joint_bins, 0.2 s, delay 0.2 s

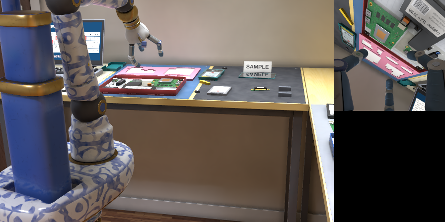R joints -4 -18 1 121 -2 45 -101, 445 27 926, 54 2 -84, -26 96 -14, 89, tips 0 -58 147, 43 25 147, -44 25 147. Torso joints 280. Base. Camera -1002 -907 1261, 82 48 -31, 50 -87 -3

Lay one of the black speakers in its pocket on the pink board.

134 130 137 122 133 145 167 105 128 132 128 123 125 128 133 125 128 128 128 128 128
